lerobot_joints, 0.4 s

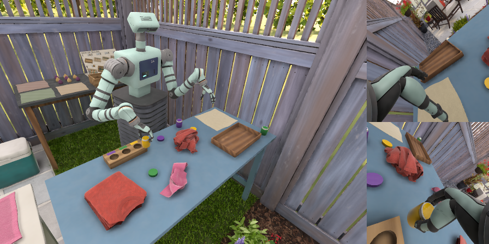R joints -8 34 12 126 73 -92 18, 360 -344 119, 1 0 -100, 94 34 1, 41, tips 13 12 105, 18 66 105, 3 67 105. L joints 28 -8 7 121 38 -131 44, 475 188 207, 0 0 -100, -100 0 0, 81, tips 13 10 103, 18 -89 104, 3 -90 105. Torso joints 288. Base. Camera 986 -942 775, -45 72 -53, 83 55 4
{"right_j1.pos": -7.8, "right_j2.pos": 34.4, "right_j3.pos": 12.3, "right_j4.pos": 126.0, "right_j5.pos": 73.4, "right_j6.pos": -91.8, "right_j7.pos": 17.8, "right_grip.pos": 51, "right_thumb_x.pos": 13.2, "right_thumb_y.pos": 12.5, "right_thumb_z.pos": 104.5, "right_index_x.pos": 17.8, "right_index_y.pos": 65.9, "right_index_z.pos": 105.4, "right_middle_x.pos": 3.1, "right_middle_y.pos": 66.5, "right_middle_z.pos": 105.4, "left_j1.pos": 27.8, "left_j2.pos": -8.1, "left_j3.pos": 6.6, "left_j4.pos": 120.5, "left_j5.pos": 37.6, "left_j6.pos": -131.3, "left_j7.pos": 44.0, "left_grip.pos": 100, "left_thumb_x.pos": 12.7, "left_thumb_y.pos": 10.3, "left_thumb_z.pos": 103.3, "left_index_x.pos": 17.8, "left_index_y.pos": -89.0, "left_index_z.pos": 104.3, "left_middle_x.pos": 3.5, "left_middle_y.pos": -89.5, "left_middle_z.pos": 105.2, "t1.pos": 288.0, "forward.pos": 0.0, "left.pos": 0.0, "turn_left.pos": 0.0}

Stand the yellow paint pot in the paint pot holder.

{"right_j1.pos": -20.4, "right_j2.pos": 31.9, "right_j3.pos": 17.6, "right_j4.pos": 132.9, "right_j5.pos": 75.1, "right_j6.pos": -88.4, "right_j7.pos": 11.7, "right_grip.pos": 33, "right_thumb_x.pos": 13.8, "right_thumb_y.pos": 28.6, "right_thumb_z.pos": 101.5, "right_index_x.pos": 17.0, "right_index_y.pos": 55.2, "right_index_z.pos": 104.1, "right_middle_x.pos": 3.5, "right_middle_y.pos": 58.9, "right_middle_z.pos": 104.1, "left_j1.pos": 28.0, "left_j2.pos": -8.1, "left_j3.pos": 6.6, "left_j4.pos": 120.3, "left_j5.pos": 37.6, "left_j6.pos": -131.3, "left_j7.pos": 44.0, "left_grip.pos": 100, "left_thumb_x.pos": 12.7, "left_thumb_y.pos": 10.3, "left_thumb_z.pos": 103.3, "left_index_x.pos": 17.8, "left_index_y.pos": -89.0, "left_index_z.pos": 104.3, "left_middle_x.pos": 3.5, "left_middle_y.pos": -89.5, "left_middle_z.pos": 105.2, "t1.pos": 288.1, "forward.pos": 0.0, "left.pos": 0.0, "turn_left.pos": 0.0}
